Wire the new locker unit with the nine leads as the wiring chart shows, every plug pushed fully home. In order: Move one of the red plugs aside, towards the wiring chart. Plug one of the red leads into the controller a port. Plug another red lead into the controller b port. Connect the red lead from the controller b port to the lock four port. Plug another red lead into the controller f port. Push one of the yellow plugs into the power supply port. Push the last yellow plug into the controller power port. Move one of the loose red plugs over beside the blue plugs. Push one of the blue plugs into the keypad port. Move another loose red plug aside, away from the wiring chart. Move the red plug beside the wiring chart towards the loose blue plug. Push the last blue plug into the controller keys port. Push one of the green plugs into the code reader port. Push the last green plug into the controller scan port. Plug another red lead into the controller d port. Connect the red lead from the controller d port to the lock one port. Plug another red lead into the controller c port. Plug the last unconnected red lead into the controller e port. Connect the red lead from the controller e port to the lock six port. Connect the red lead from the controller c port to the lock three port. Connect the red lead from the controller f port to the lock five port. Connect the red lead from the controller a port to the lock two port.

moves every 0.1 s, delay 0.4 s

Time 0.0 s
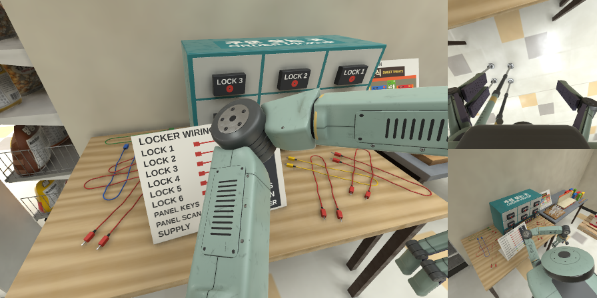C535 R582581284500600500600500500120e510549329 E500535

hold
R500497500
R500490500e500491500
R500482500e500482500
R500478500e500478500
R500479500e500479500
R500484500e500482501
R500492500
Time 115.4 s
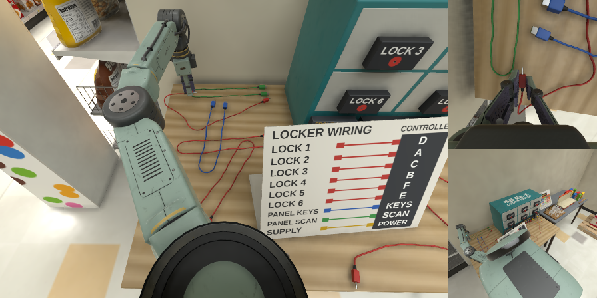C553 R466632417507600501517500401012e454578327 E500553

hold
hold
hold
hold
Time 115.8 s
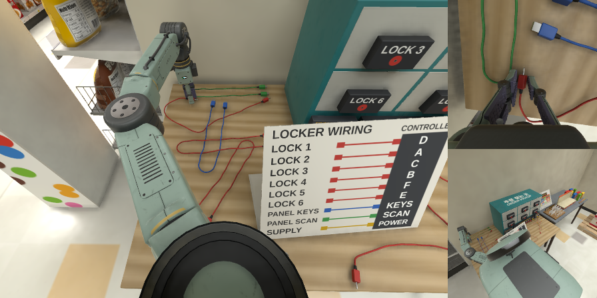C553 R466637417508600501517500401024e454581326 E500553

hold
R500498500500500500515
R500486500
R501474500
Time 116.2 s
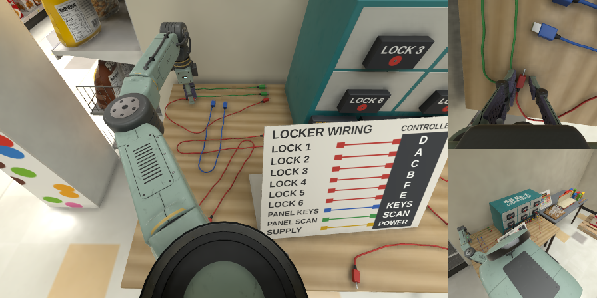C553 R466637417508600501517500401025e454581326 E500553

R503473499500496499500
R508481497500491498500
R516488494500481498500
R525492491501472497500e484502490
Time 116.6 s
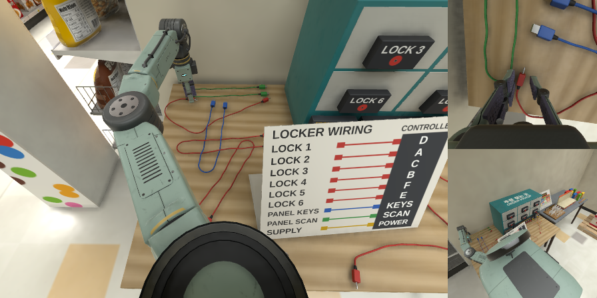C553 R467631417508600502517500401036e454578326 E500553

R529495489502467496500e482503488
R531497488502465496500e485504490
R533497488502464496500e487503490
R533497489503464496500
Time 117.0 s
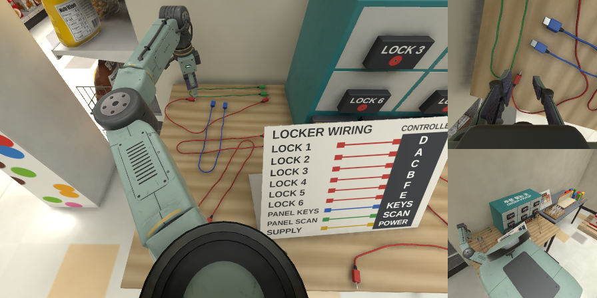C553 R472625415510599504537500407040e452576325 E500553

R532497488503463497500
R531497489503465498500
R527500491503471498500
R521505493502478499500
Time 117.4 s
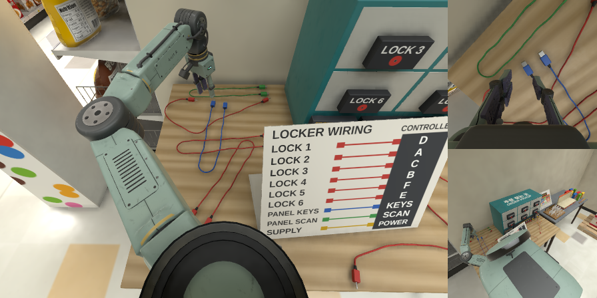C553 R486623410510598514579500438040e445577320 E500553

R513511495501486499500e502504501
R508514497501492499500e501504501
R503510499
hold
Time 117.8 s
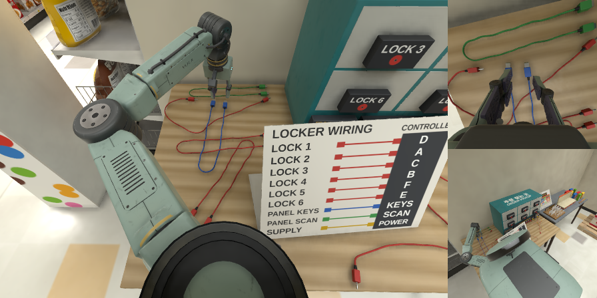C553 R499623406503597523599500484040e444579320 E500553

R500498500500500500500
hold
R500502501500500500485
R499511501
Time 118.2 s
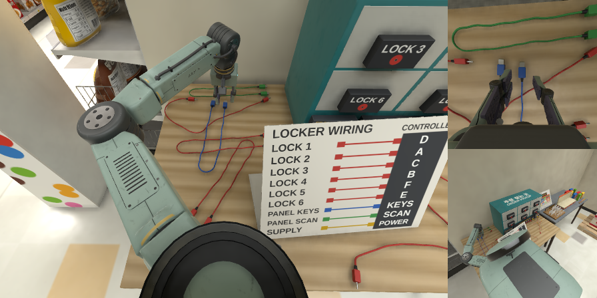C553 R501627405502597524600500492040e444580319 E500553

R499519501499500501500
R500520500
R501517500
R500510500
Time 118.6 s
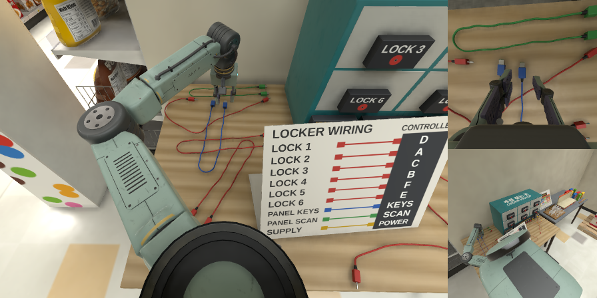C553 R501628405502597524600500492038e444580320 E500553

R499503500500499500475
hold
hold
R500500500
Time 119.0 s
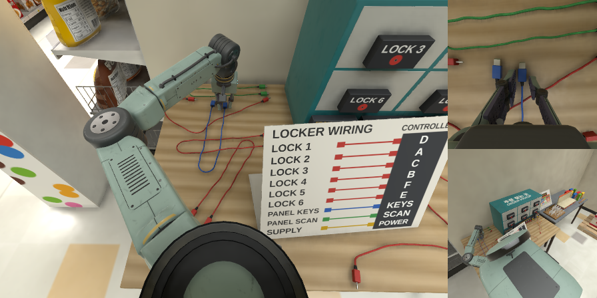C553 R501636405502597523600500492025e445584320 E500553

hold
hold
R501498500500501500500
R504487498500505500500e499490500
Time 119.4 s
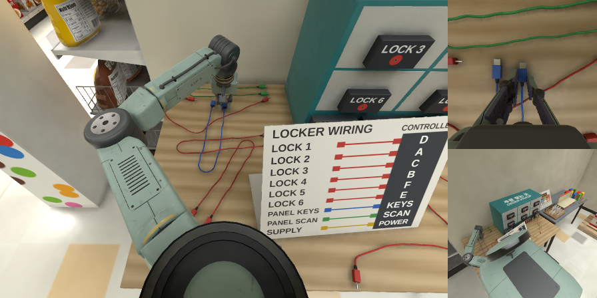C553 R501636405501597523600500493016e445585320 E500553

R507476496500509500500
R513474493500517500500
R521478488500525499500
R528484481500530499500
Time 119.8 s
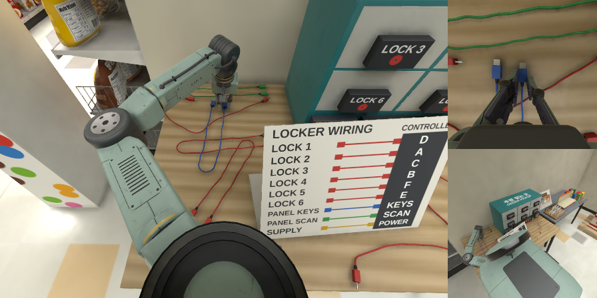C553 R501635405502597523600500491016e445585320 E500553

R533489473499533500500e500496500
R536493468499534500500
R535496467499532500500
R527498474499524500500
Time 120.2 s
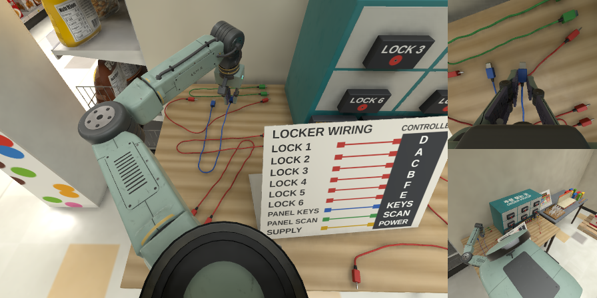C553 R508625401509597522593500463016e445580320 E500553

R518499482500516499500
R508500491500508499500
hold
hold
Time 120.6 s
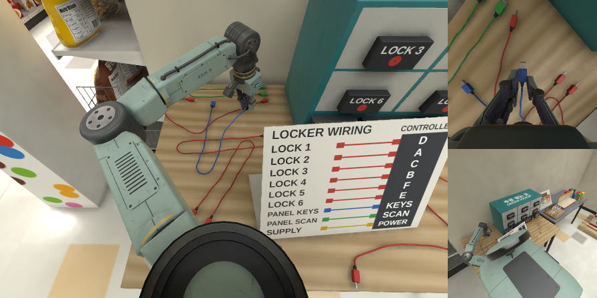C553 R523623388517597515565500424016e445581320 E500553

hold
R510503488500508500500e500499500
R521506475500517500500
R527509470500520500500
R528511470499520500500
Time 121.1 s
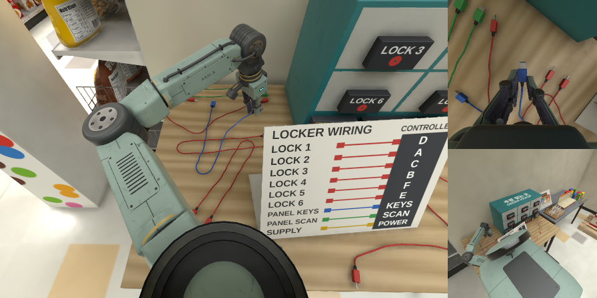C553 R526623384520597513556500417016e446582320 E500553

R530515472499519500500
R531518476500516500500e514507509
R531518482500511500500
R527515486500505499500
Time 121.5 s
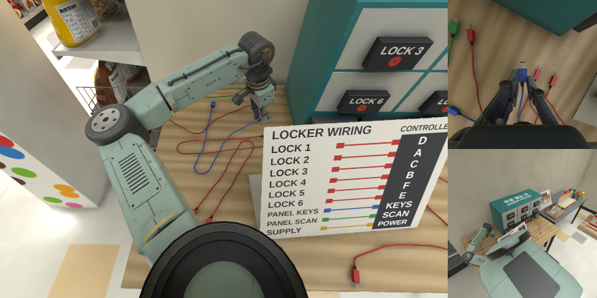C553 R534625376522597510539500408016e446584321 E500553

R523510479
R517506471500498500500
R514500469500491501500
R514497471499485501500e508493505
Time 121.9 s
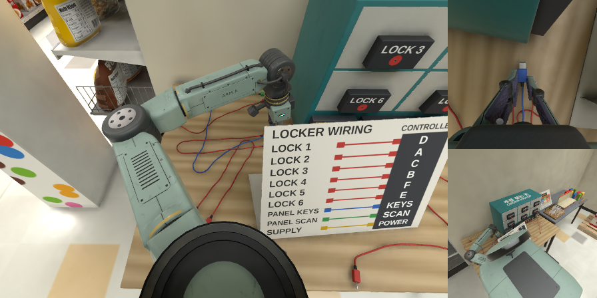C553 R547632366523597504516500401016e452586325 E500553

R515495478499480501500
R517494485499476502500
R517493491498474502500
R516493495498474502500
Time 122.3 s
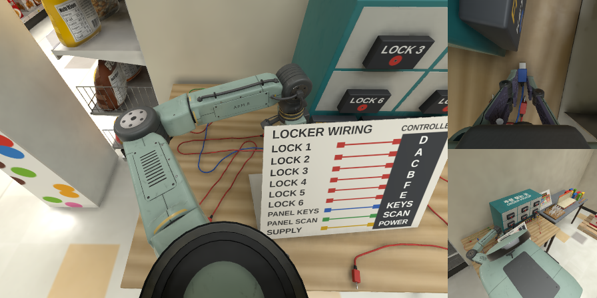C553 R556635354523597505521500402016e456589327 E500553

R515492496499474502500
R514492498499474502500e524489510
R513492499499474501500e521489508
R513491500498474501500e521492507
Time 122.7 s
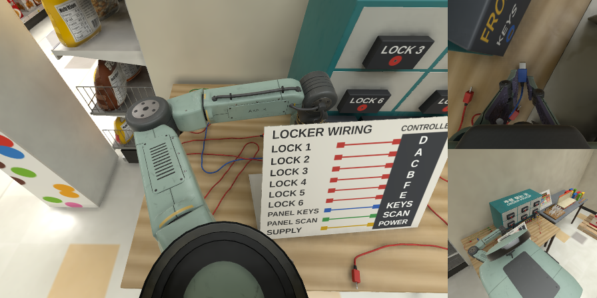C553 R562632347518598510552500415016e463585331 E500553

R513491502498473501500e524490507
R513493502498473501500
R512493503499474501500
R511493504499475500500
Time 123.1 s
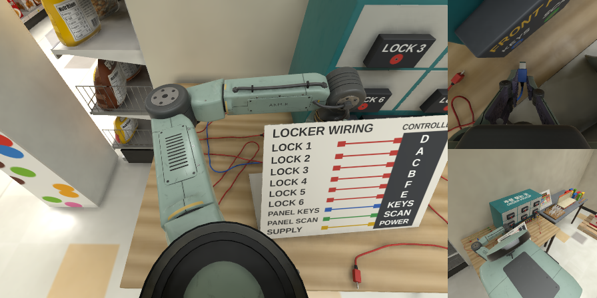C553 R569629346510599514581500441016e473581335 E500553

R509496504500479500500
R506498504500485500500
R503500503500492500500
R501500501500497500500
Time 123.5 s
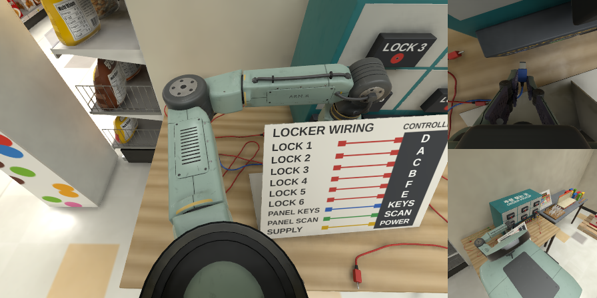C553 R574624347503599514597500478016e483577338 E500553

hold
hold
hold
hold
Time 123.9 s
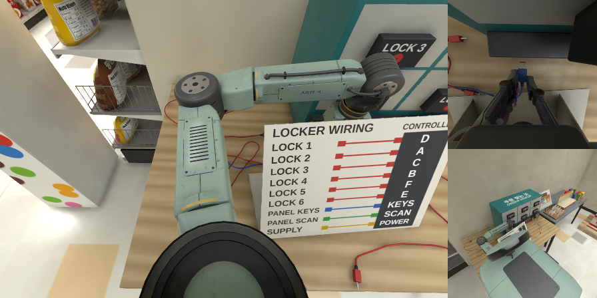C553 R577623349500599514600500501016e488576339 E500553

hold
hold
R500502501503500500500
R500503502505500500500
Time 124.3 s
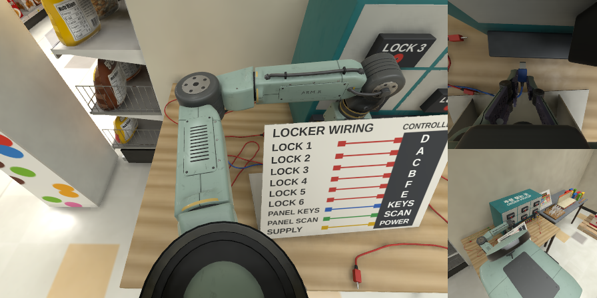C553 R577623349499599514600500502016e488576339 E500553

R500503503505500500500
R500502504504500500500
R500501504504500500500
R500501504504500500500
R499501504
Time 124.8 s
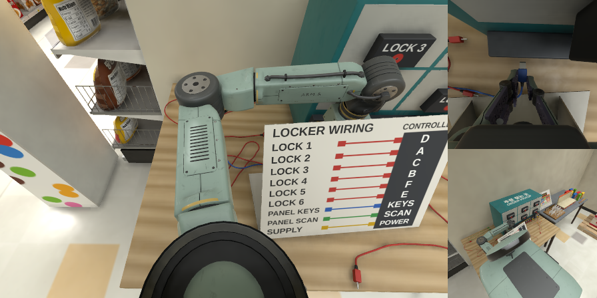C553 R577624349499598517600500502016e488576338 E500553

R499500504
R500500503
hold
hold
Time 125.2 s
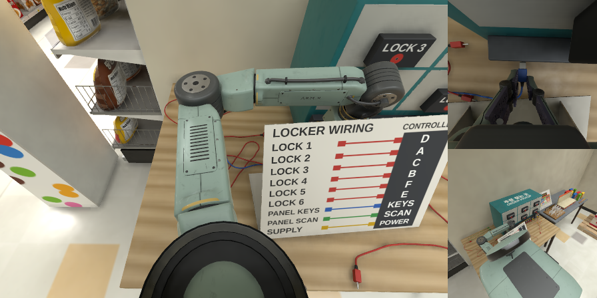C553 R577625351499597523600500502016e488576338 E500553

R500501505
R500501508
R500503510e500497500
R500504512502499500500
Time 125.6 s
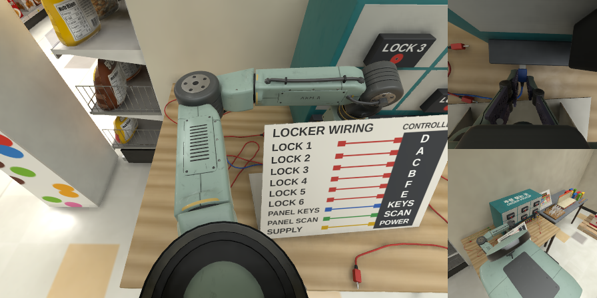C553 R577625352499597524600500502016e488576339 E500553

R500505511504499500500
R500505506505500500500
R500502504502500499500
R500500502498499499500
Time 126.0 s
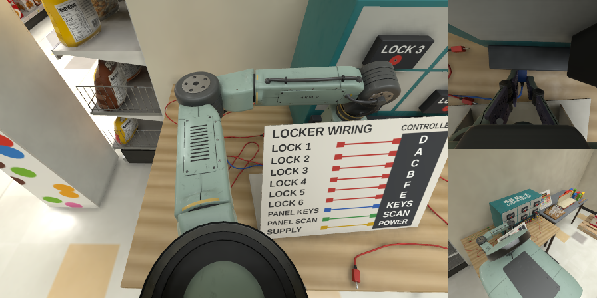C553 R577626354499597523600501502016e488577339 E500553

R500499501498499500500
hold
R500500501500500500500
hold
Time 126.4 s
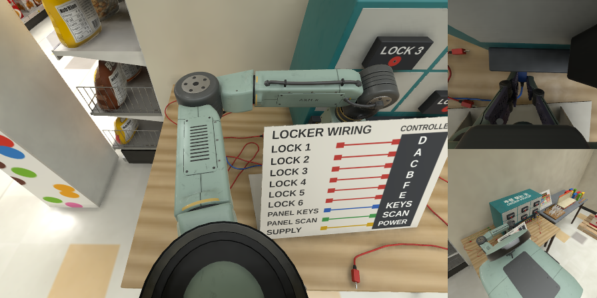C553 R577626354500597525600500501016e487576339 E500553

R500500501500500500512
hold
hold
hold
R500498499
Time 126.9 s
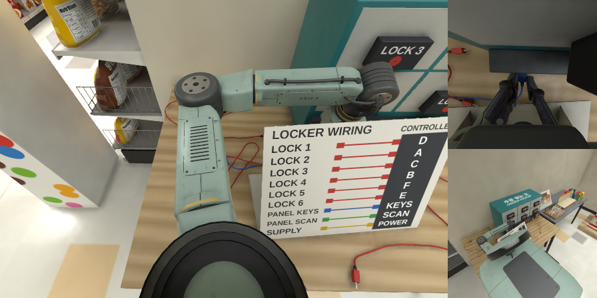C553 R577626354499597524600500502016e487576338 E500553

R500489495
R499480492
R496482493499503500500
R492490496498506500500
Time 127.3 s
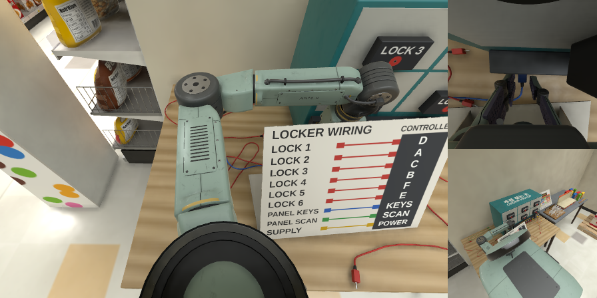C553 R577626354499597524600500502028e487576338 E500553

R484502500497511500500
R478510503496515500503e472509495
R476514505495516500503e470510493
R477516506495517501503e473510493
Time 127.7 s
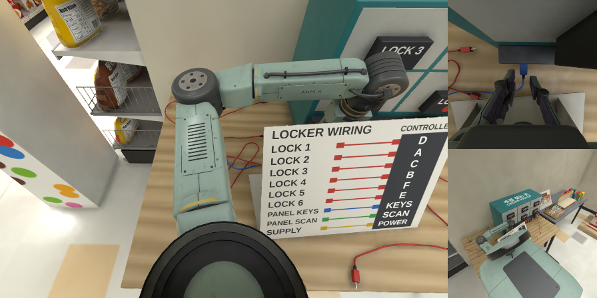C553 R576619352500597523600500499028e487574338 E500553

R478514506495518501500
R478509507496520501500
R476504509496525502500
R474502512496529503500
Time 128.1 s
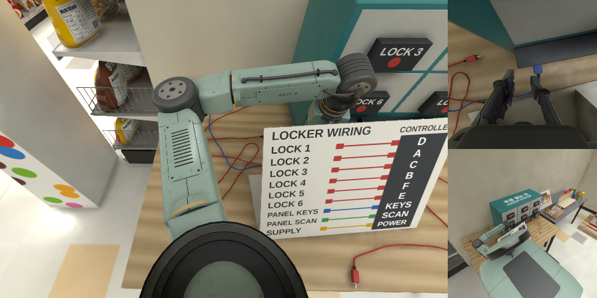C553 R566624353504598517597500477031e476577336 E500553

R474498515497533503500e485498493
R473495518497536503500e487493494
R474494519497537504500e491493496
R474495520498537504500e493493497
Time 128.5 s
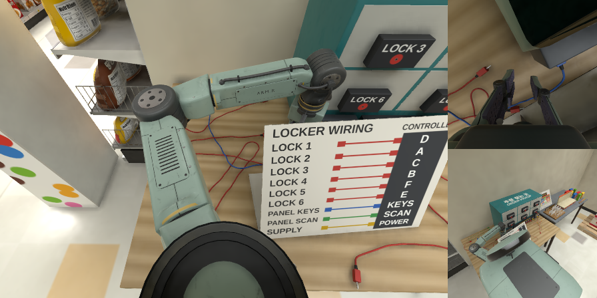C553 R556626356506599509584499446031e466580333 E500553

R478495519499532504500
R483499514500525503500
R489505510500517502500
R494511505500510501500
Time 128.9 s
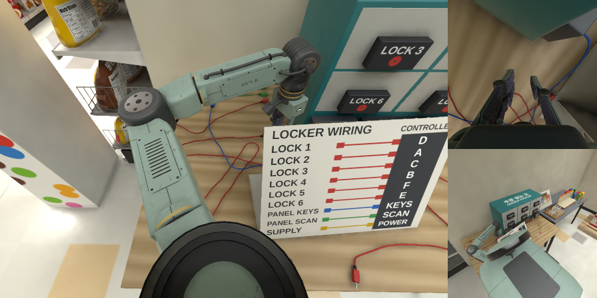C553 R545625364504600501544499410031e460580330 E500553

R497508502
R499503500
hold
hold
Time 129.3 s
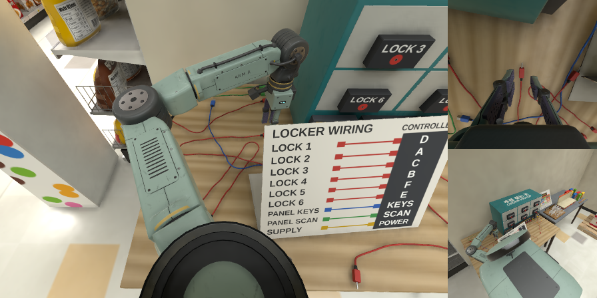C553 R538625370500600499513499401031e459578329 E500553

R501512500501501501491
R501523499
R500525499
R500519500
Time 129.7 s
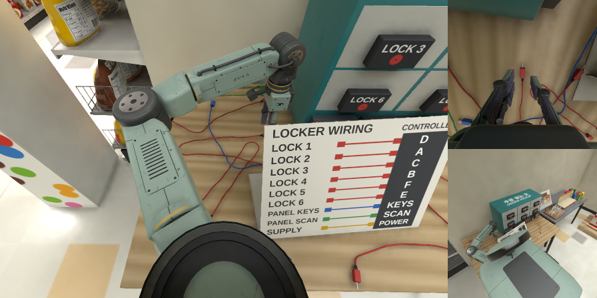C553 R538627370500600500511500401031e458579329 E500553

R500511500
R500503500500500500478
hold
R500500500
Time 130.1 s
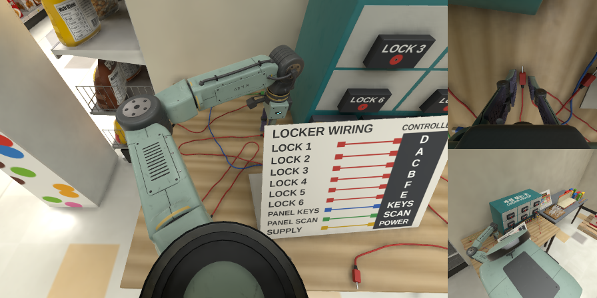C553 R538635370499600500510500400022e458583329 E500553

hold
hold
hold
R499497500
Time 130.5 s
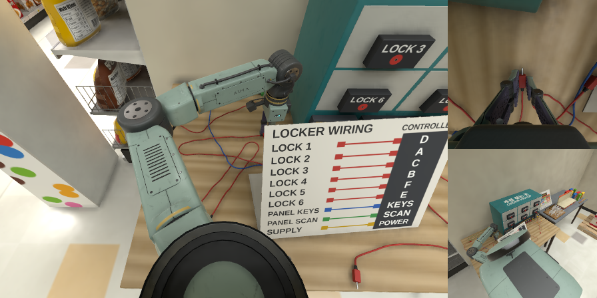C553 R538637370500600500510500400013e458585328 E500553

R495484499500502500500e497490499
R490469498500504500500e492481497
R481458496500506500500e485476493
R474454494500509500500e480463487
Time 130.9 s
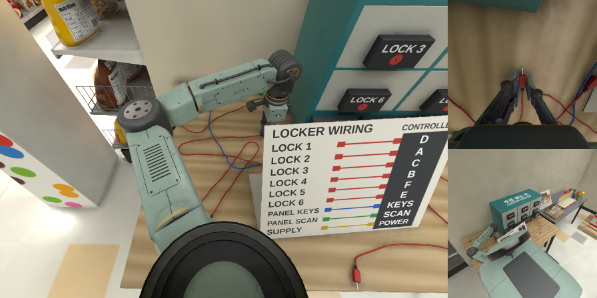C553 R538637370500600500510500400012e458585328 E500553

R468453493501511501500e476457482
R466456491503511503500e476456477
R463457490505511505500e475459473
R463459488508511507500e476470472
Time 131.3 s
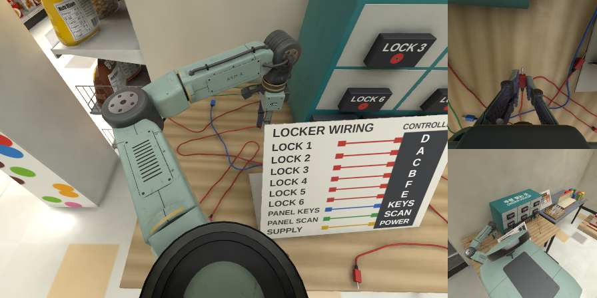C553 R532622368500600501502501400012e454578327 E500553

R462460488510511508500e475476469
R460461488511511508500e474479465
R460463487512510507500e473485462
R460463487514510507500e472489458
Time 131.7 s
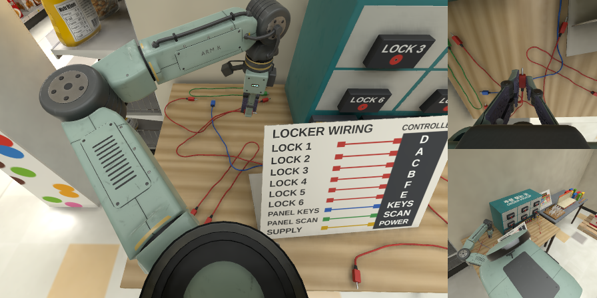C553 R517603364495600508485507401012e444559317 E500553

R459463486515510507500
R459464486515510507500e474492446
R461466487515509506500e476492441
R465469488514508505500e480502448
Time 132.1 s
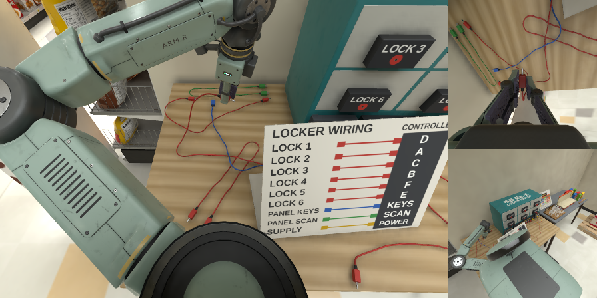C553 R500586358487595528468523408012e432551301 E500553

R474479491511506504500e485512465
R483487495508504503500e491511478
R492493498e495505489
hold
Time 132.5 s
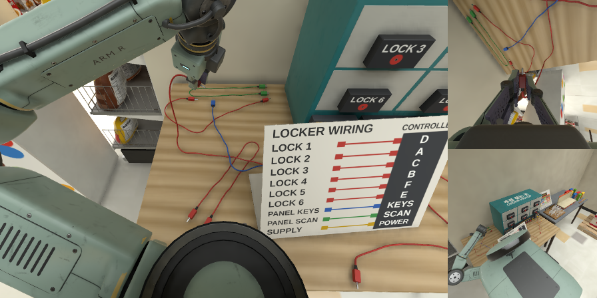C553 R482571352484585551452539421012e420548278 E500553

hold
hold
hold
hold
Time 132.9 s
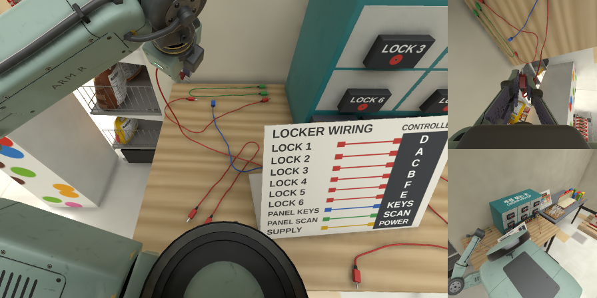C553 R476565350485579560447544428012e416552267 E500553

hold
hold
hold
hold
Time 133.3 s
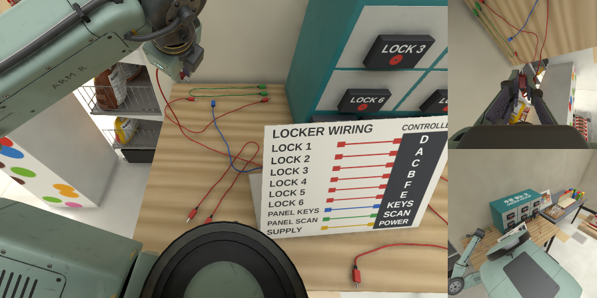C553 R476566350485579559447544428012e416551267 E500553

hold
R491508488495502501500
R482516474490503502500e494503472
R475523464486504502500e495500459
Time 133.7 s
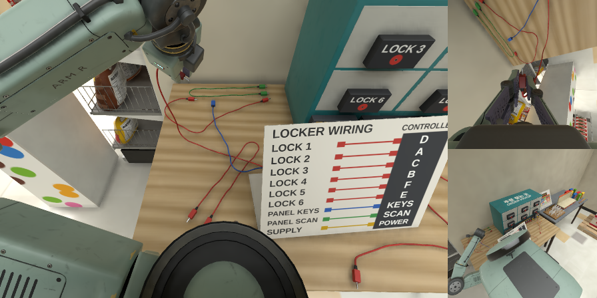C553 R476566350485579559447544428012e416551267 E500553

R473526461483504503500e497497456
R475533461482505501500e498503458
R479538463482506499500e497513467
R482544466481507496500e498514470
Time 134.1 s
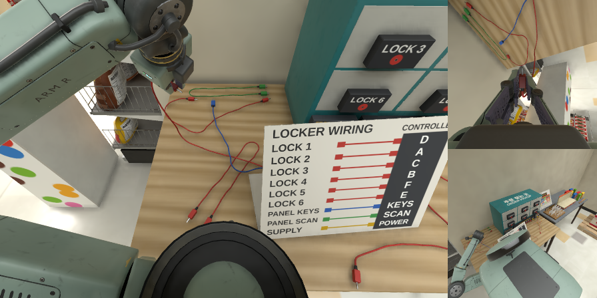C553 R470572341485585550443534425012e414553257 E500553

R486546470482507495500e500510473
R489548472483506495500e499515480
R491550474484507495500e497523486
R494551478487507496500e497527491
